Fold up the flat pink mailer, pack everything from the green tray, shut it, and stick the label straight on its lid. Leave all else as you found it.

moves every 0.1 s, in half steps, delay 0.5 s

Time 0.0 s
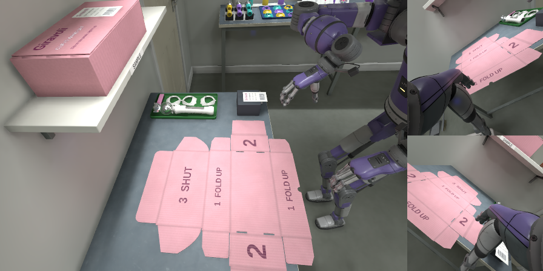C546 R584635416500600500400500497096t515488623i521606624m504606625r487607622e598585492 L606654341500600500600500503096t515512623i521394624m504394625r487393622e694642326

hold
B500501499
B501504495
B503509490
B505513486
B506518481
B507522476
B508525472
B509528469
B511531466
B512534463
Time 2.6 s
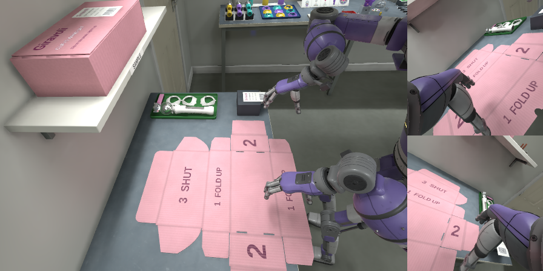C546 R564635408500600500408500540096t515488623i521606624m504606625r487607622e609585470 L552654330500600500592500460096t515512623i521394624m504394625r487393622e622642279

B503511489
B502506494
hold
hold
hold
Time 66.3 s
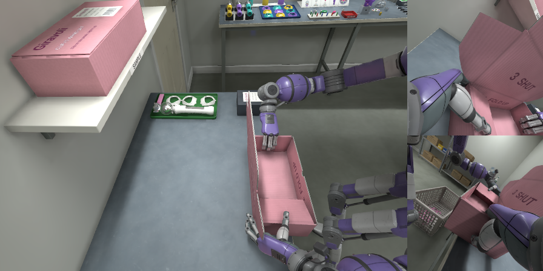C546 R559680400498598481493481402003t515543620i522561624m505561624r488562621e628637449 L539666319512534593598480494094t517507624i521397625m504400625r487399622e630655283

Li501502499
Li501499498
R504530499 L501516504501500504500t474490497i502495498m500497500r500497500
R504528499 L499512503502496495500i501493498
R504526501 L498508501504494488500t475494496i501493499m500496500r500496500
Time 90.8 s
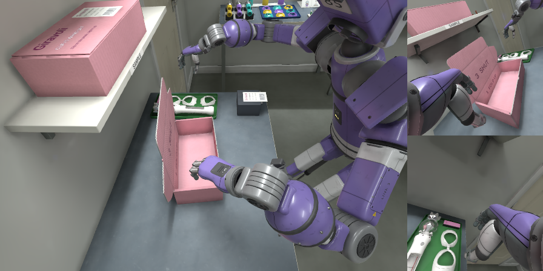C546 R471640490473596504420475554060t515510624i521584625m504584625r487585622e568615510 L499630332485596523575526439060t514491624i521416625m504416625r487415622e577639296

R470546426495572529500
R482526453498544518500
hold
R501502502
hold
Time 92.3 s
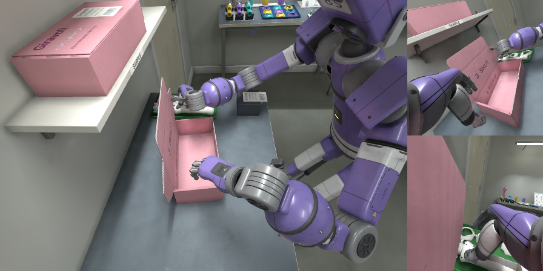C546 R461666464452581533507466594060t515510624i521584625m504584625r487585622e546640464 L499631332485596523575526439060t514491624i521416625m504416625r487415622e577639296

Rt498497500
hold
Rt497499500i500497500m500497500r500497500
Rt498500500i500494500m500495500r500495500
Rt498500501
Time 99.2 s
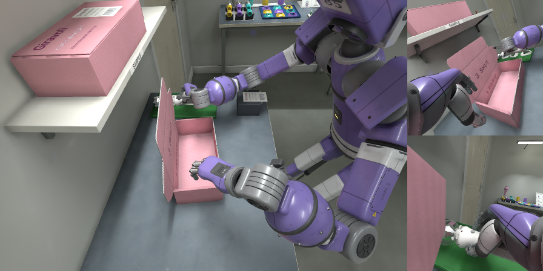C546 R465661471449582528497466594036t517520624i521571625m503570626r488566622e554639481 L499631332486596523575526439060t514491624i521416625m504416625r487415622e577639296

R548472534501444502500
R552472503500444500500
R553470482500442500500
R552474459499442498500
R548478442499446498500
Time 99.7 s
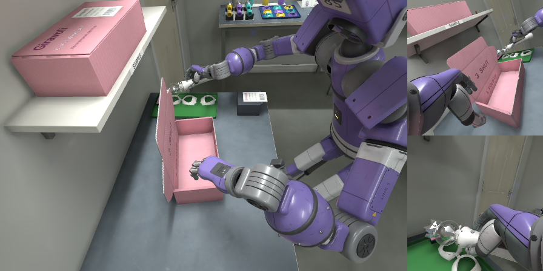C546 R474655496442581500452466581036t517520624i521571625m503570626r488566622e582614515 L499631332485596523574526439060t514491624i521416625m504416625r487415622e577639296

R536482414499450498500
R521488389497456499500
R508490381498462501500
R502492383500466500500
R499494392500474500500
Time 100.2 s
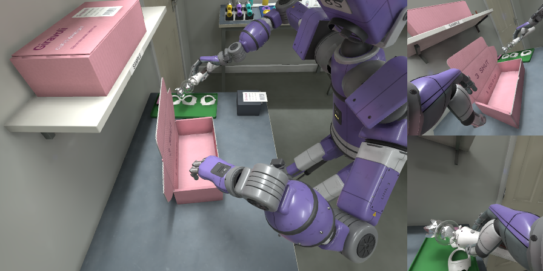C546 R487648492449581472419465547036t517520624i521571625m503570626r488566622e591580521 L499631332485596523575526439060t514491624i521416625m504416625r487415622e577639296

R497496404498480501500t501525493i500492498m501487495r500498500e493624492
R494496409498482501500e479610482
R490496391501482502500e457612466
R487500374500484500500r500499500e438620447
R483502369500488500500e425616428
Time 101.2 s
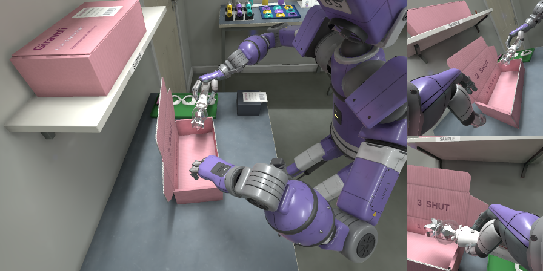C546 R490645434470581450406466502035t518520624i521571625m504570626r488566622e577622510 L499631332485596523575526439060t514491624i521416625m504416625r487415622e577639296

R473518397498496501500
R470534424
R469548453t499524494m501486495r499500500
R474554473
R480560490
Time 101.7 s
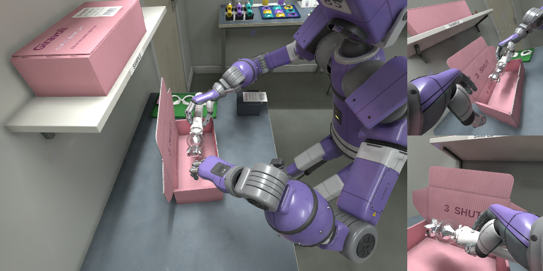C546 R484646400473582449406466495035t518520624i521571625m504570626r488566622e557640484 L499631332485596523575526439060t514491624i521416625m504416625r487415622e577639296

R489564498
R494564500t498524494r501498499
R496558501500500500500
R496550501
R496540501e508504497
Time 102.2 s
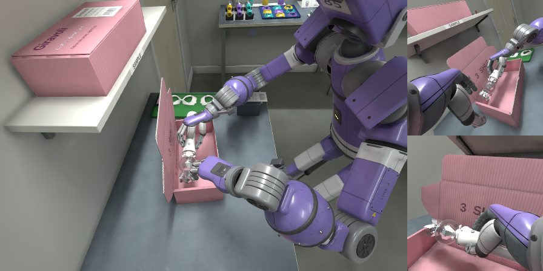C546 R477656384474581448406466494035t518520624i521571625m504570626r487566622e554646471 L499631332485596523575526439060t514491624i521416625m504416625r487415622e577639296

R498536501
R496534501
R499526498
R500512500
hold
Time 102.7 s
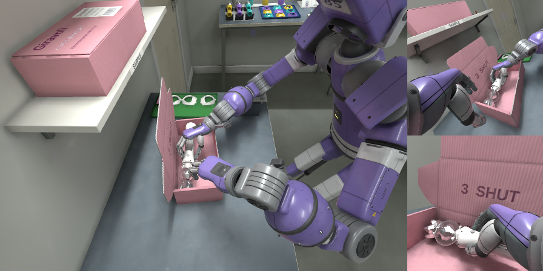C546 R475672384474582448406466493036t517520625i521571625m504570626r487566622e558649469 L499631332485596523575526439060t514491624i521416625m504416625r487415622e577639296

Ri499492499r500497499
R500500500500500500500
hold
hold
hold
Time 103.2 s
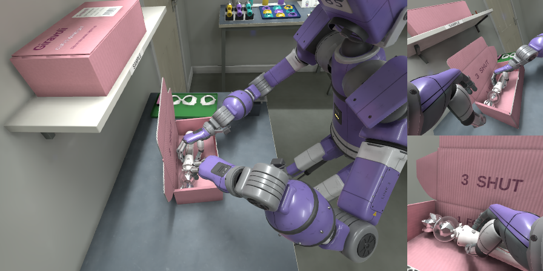C546 R475676384473581448407465494036t518520624i521571624m504570626r487566622e559650468 L499631332485596523575526439060t514491624i521416625m504416625r487415622e577639296

R500500500500500500500
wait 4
Rt499514497i500496499m501492497r500499500
Rt500501500i500499500m500499500r500499500
Rt500499500i500501500m500501500r500501500
Rt500499500i500502500m500502500r500502500
Rt500499500i500503500m500502500r500503500
Rt500498500i500503500m500503500r500503500
Rt498496499i500505500m500507499r500509500
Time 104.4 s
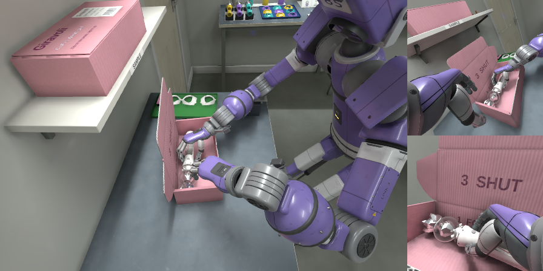C546 R475676384473580447407465494037t518519625i520572624m504570626r487566622e559650468 L499631332485596523575526439060t514491624i521416625m504416625r487415622e577639296

Rt498497500i500504501m500506499r500510500
Rt498500500i500502501m500504499
Rt498501500
R500492500502500499500
R500476500t499501500
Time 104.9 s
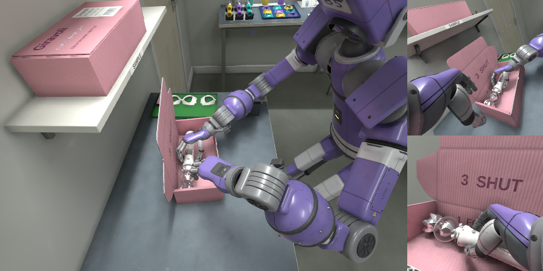C546 R475676384473581447407465494044t518516625i520576625m504575626r487571622e559650468 L499631332485596523575526439060t514491624i521416625m504416625r487415622e577639296

R503460503502498499500i501500500
R506450506
R510442516500492500500t500499500i500501500m500501500r501501500
R519434531500482500500i500501500
R526430544500476500500t500498500i500502500m500502500r500502500 L500500500
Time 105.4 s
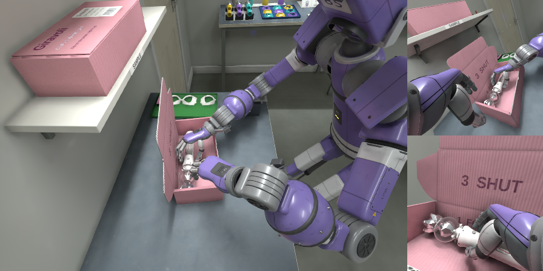C546 R475674384473581448406465494047t515515624i520578626m504578625r487579622e559650469 L499631332485596523575526439060t514491624i521416625m504416625r487415622e577639296

R531430547499474498500t500498500
R525446536499478498500e491434566
R513472519e493460536
Re498486511
hold
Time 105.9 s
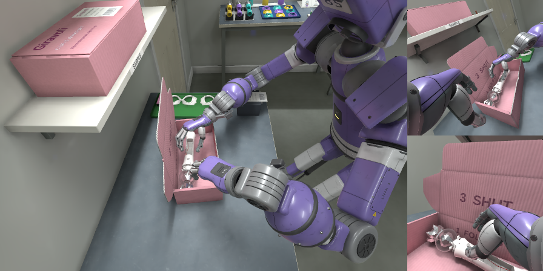C546 R479658390479581446408465483049t515515624i521579626m504579625r488580622e555641480 L499631332485596523574526439060t514491624i521416625m504416625r487415622e577639296

hold
Rt500499500i500502500m500499500
Rt500494501i499507501m500491497r500495498
Rt500486501i497516501m501474482r501480489
R500498500t500479500i495521499m502466463r502461467
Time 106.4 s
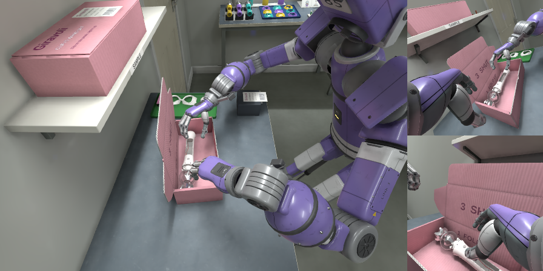C546 R482651394485581444410466475051t515514624i521580626m504580625r487581622e554632489 L499631332485596523575526439060t514491624i521416625m504416625r487415622e577639296

Rt500480498i495518497m502473458r503466451
Rm502488468
Rm501499486
Rm500500493r500499493
Rr500500495
R503502509502498499500t500502501i500498501
R508502529506496500500r500501498
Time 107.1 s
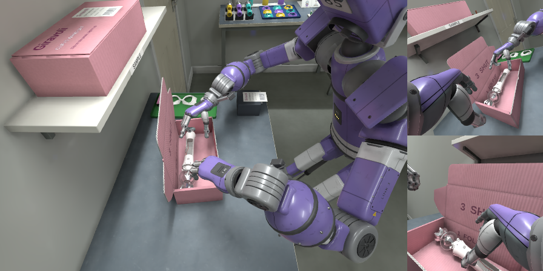C546 R482651394485581444410466475068t515491624i516603625m506544585r490540581e554632489 L499631332485596523575526439060t514491624i521416625m504416625r487415622e577639296

R514500546507494502500t500505501i500496501
R516498552507494502500t500504501i500496501
R517500551509494501500t500511503i500490503m500500498r500500498
R517500551509494501500t501504500i500497500m501500500r500500499
R516500552509494501500t500504501i500494501
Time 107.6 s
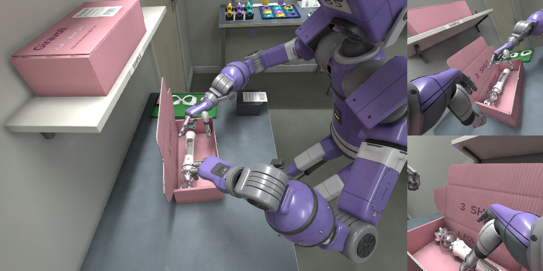C546 R483651396486582444410466473070t515488623i515604624m506544574r490540566e555631491 L499631332485596523575526439060t514491624i521416625m504416625r487415622e577639296

R516502552509494501500t500496499i500503499m500500501r500500501
R516502552509494501500t500502499i500498499
R517500551509494501500t500504499
R517500549508494499500t500508499i500497500
R516500552508494499500t500503500i500495500
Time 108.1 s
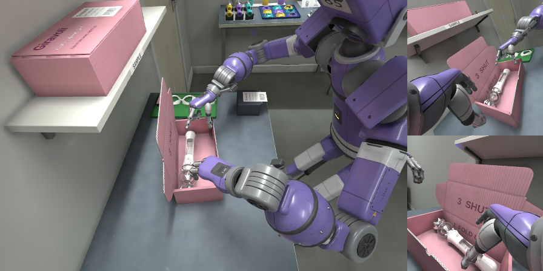C546 R487651409487586450412467466058t515497625i515596626m506543574r490540565e561622502 L499631332485596523575526439060t514491624i521416625m504416625r487415622e577639296

R516500552509494501500t500504500i500494500
R516500552509496501500t500504500i500496500
R517500549509496501500i500495500
R517502551509494501500t500504500i500495500
R516502552509494501500t500504500
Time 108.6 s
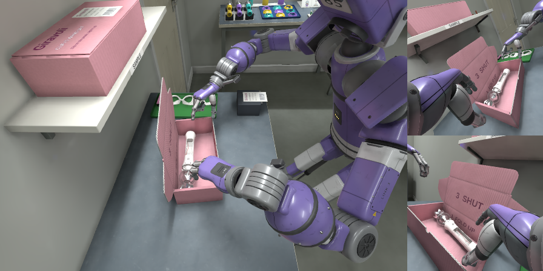C546 R492651423489589456414469459051t515502624i515594625m506543574r490540566e568613511 L499631332485596523575526439060t514491624i521416625m504416625r487415622e577639296

R516502552509494501500t500504500i500495500
R517500551508494499500i500495500
R517500551508494499500t500503500i500495500
R516502552509494501500t500508500i500495500
R514502554509494501500t500504500i500495500
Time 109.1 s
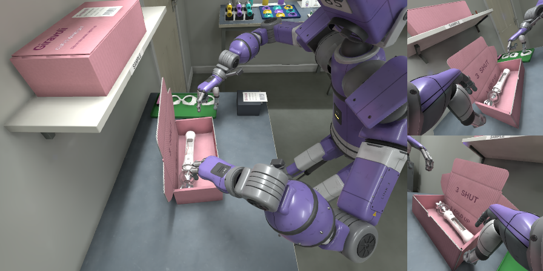C546 R496652437489592463417471453042t515507625i515585625m506543574r490540566e577604517 L499631332485596523575526439060t514491624i521416625m504416625r487415622e577639296

R514502565511494501500t500507500i500495500
R513504582513492502500t500503500i500495500
R511508600516490503500t500504500
R503510613518488502500t500504500
R496510624520486502500t500505499i500495499
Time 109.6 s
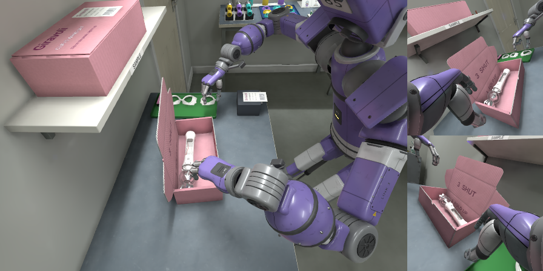C546 R500652450490595470419474447032t515514625i516578625m506543574r490540566e584596520 L499631332485596523575526439060t514491624i521416625m504416625r487415622e577639296

R491512630520486502500t501512498i501487498m500500497r500500497
R492512606516490503500t500501500i500499500m500501500r499500500
R495506554509494501500i499504501m500500501r500500501
Rm500500502r500500502
hold
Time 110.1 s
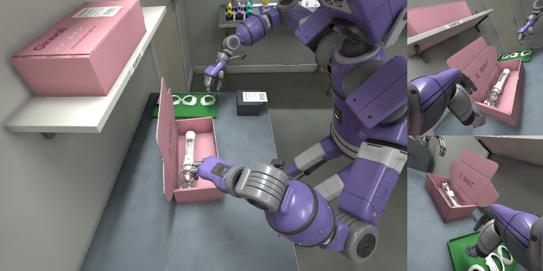C546 R503654476490598482425481437023t515520625i516572625m506543574r490540566e591588521 L499631332485596523575526439060t514491624i521416625m504416625r487415622e577639296

hold
hold
R500502500 L500502500
R500514500e500508500 L500514500e509498482
R502532499e498520501 L500532500501500497500e517502464
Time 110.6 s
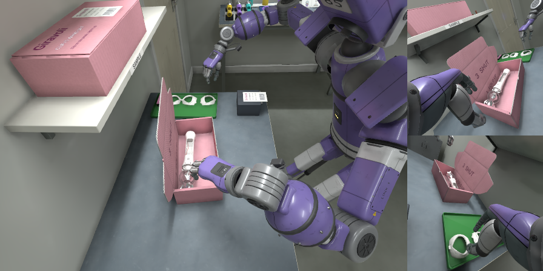C546 R501655494490599490429486431020t515522624i515571626m506544574r490540566e591589521 L499631332485596523575526439060t514491624i521416625m504416625r487415622e577639296

R502544499e496528499 L502544499e519508458
R500540500e496528499 L500540500e514512461
R500532500e497524499 L500530500e512508466
R498514501 L500514500499500503500e510494473
L500498500e507488483
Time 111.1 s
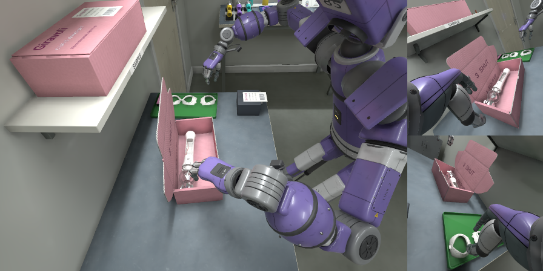C546 R502659493491599490429486431021t515522624i515572626m506544574r490540566e591591521 L499634332486596523575525439060t514491624i521416625m504416625r487415622e579639293

Le504492494
hold
hold
R501532502
R501560504
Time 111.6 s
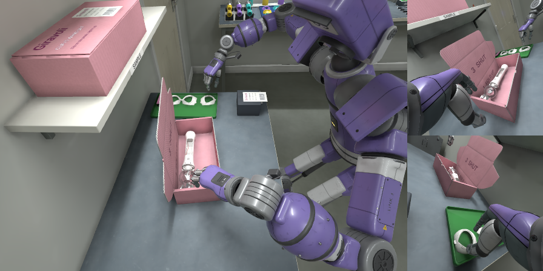C546 R501665494490599490429486431021t515522624i515572626m506544574r490540566e590595521 L499640332486596523575526439060t514491624i521416625m504416625r487415622e582639285

R501564504
R501550502
R500540500
R499536498
R500522500
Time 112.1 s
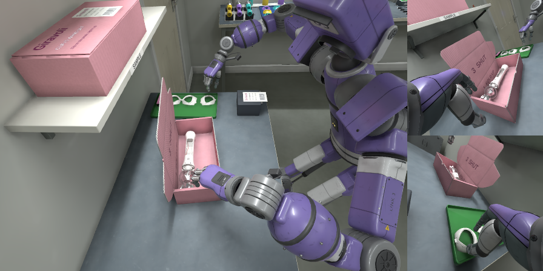C546 R502671494490599490429486431021t515522624i515572626m506544574r490540566e589598521 L499640332486596523575526439060t514491624i521416625m504416625r487415622e582639285

hold
hold
hold
Rt501502501i500496500
Rt501504501i500494500
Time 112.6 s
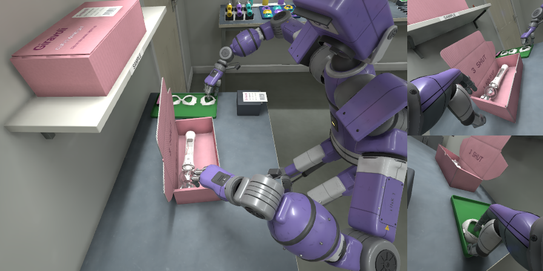C546 R501681494490599490429486431020t514523624i515572626m506544574r490540566e587604521 L499640332486596523575526439060t514491624i521416625m504416625r487415622e582639285

Rt501504500i500494499
Rt500506500i500493500
R499506498t500506500i500494500
Rt500505500
Rt500505500i500494500
R499504498t501506500i501494500
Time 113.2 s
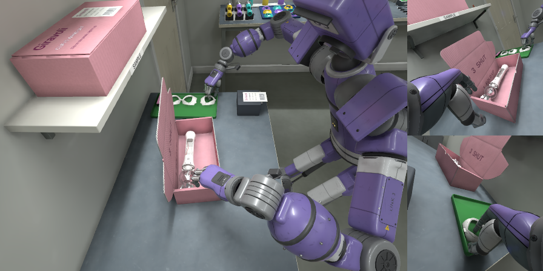C546 R502681494490599490429486431014t515526625i515567626m506544574r490540566e587604521 L499640332486596523575526439060t514491624i521416625m504416625r487415622e582639285

Rt500505500i501494500
Rt500506500i501493500
Rt500503499i500496499
Rt501507497i501493497m500500498r500500498
Rt501510496i502489495m500500497r500500497
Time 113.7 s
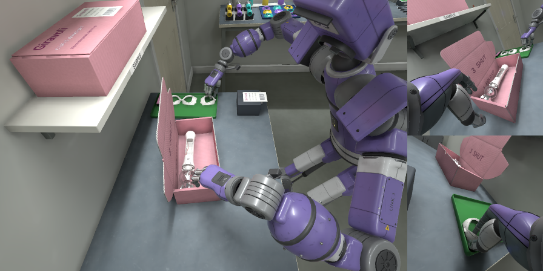C546 R502681494490599490429486431003t515533625i516559626m506544574r490540566e587604521 L499640332486596523575526439060t514491624i521416625m504416625r487415622e582639285

Rt502511496m500500497
R500498500t501512497i502490496m500500497r500500497
R500484500m500500497r500500497
R500464500m500500497
R503438503t501510497i502489496m500500497r500500497
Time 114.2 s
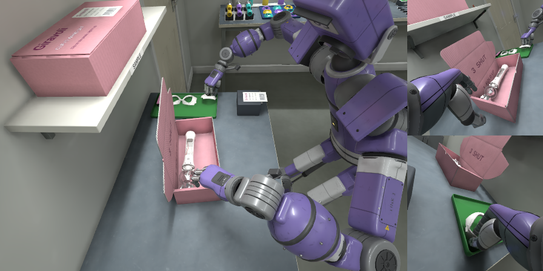C546 R502681494490599490429486431000t515537624i516553625m506544573r490540565e587604521 L499640332486596523575526439060t514491624i521416625m504416625r487415622e582639285

R508424506
R508444506m500500497r500501497
R503480501500500500500
Rm500500497r500501498
hold
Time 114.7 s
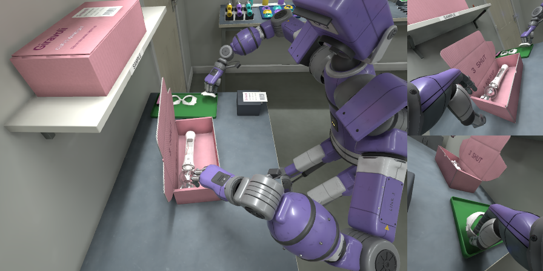C546 R502675494490599490429486431000t515539624i517554625m506544568r490540561e588600521 L499640332486596523575526439060t514491624i521416625m504416625r487415622e582639285

R502492495502496499500m500501498r500501498
R511450477511470494500
R518410454518446492500
R513414420520446491500
R503444391516458492500
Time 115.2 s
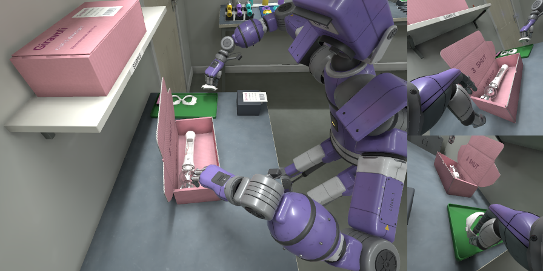C546 R503668495490599490429486431000t515539624i517554625m506544564r490541557e590595521 L499640332486596523575526439060t514491624i521416625m504416625r487415622e582639285

R492474376511474494500
R485490368507484496500
R484498366503488497500
R485500362504488499500
R483500364504490499500t502510497m500500499r500501500
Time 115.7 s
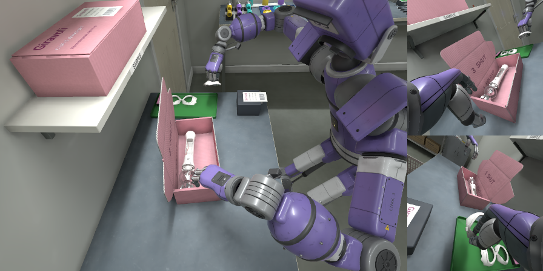C546 R506652480497600501457500410000t515539624i518554625m506545563r490542556e585602521 L499640332486596523575526439060t514491624i521416625m504416625r487415622e582639285

R483500364504490499500
R484500366504488499500e407530420
R485500368504488499500
R484500366502490499500
R483500364502490499500
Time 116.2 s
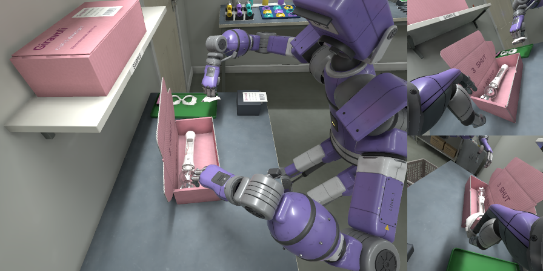C546 R501651445500600506468506405000t516539624i518554625m506545563r490542556e562623508 L499640332486596523575526439060t514491624i521416625m504416625r487415622e582639285

R484500366504488499500
R486500365504488499500
R486500365504490499500
R485502368502490499500
R487518380502490499500
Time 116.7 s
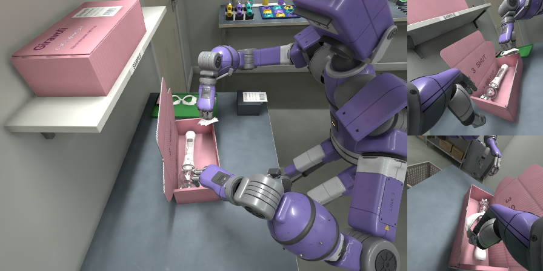C546 R497651410501600510478510403000t516539624i518554625m506545563r490543556e539628484 L499640332486596523575526439060t514491624i521416625m504416625r487415622e582639285

R489538398502492499500
R493560435
R495574466498498501500
R497584486e513532494
R497582491
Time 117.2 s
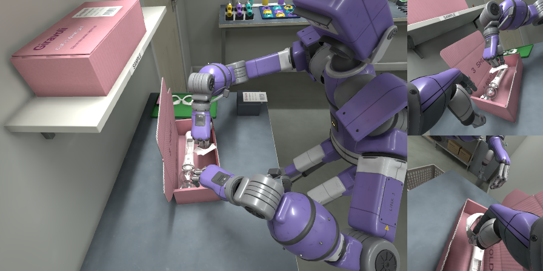C546 R493652376502599514488514402000t516539624i518554625m506545563r490543556e527626453 L499640332486596523575526439060t514491624i521416625m504416625r487415622e582639285

R498568494
R499552498
R500542500
R501540502
R500524500
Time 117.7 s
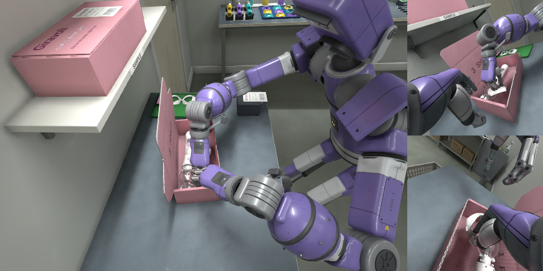C546 R491671366502599514490514402000t516539624i518554625m506545563r490543556e528632444 L499640332486596523575526439060t514491624i521416625m504416625r487415622e582639285

Rt503510497
hold
hold
hold
hold
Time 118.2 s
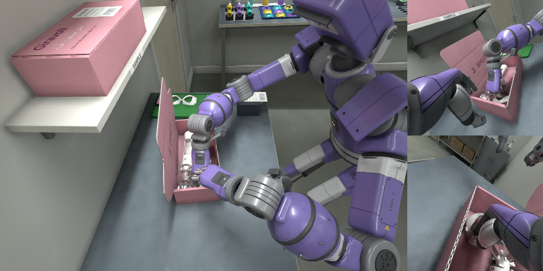C546 R491682366502599514490514402000t516539624i518554625m506545563r490543556e531637444 L499640332486596523575526439060t514491624i521416625m504416625r487415622e582639285

R501498502
hold
hold
hold
Rt500505498i500494498
